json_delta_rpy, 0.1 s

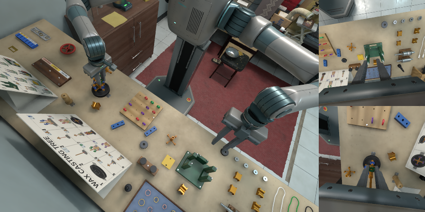R 623 -196 977, 0 -14 -99, 100 0 0, 21. L 605 454 1120, 26 0 -96, 0 100 0, 35. Base. Camera 906 287 1696, -44 -18 -88, -58 81 12

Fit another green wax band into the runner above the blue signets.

{"right": {"position": {"x": 0.3, "y": 0.0, "z": -0.9}, "grip": 0.00}}
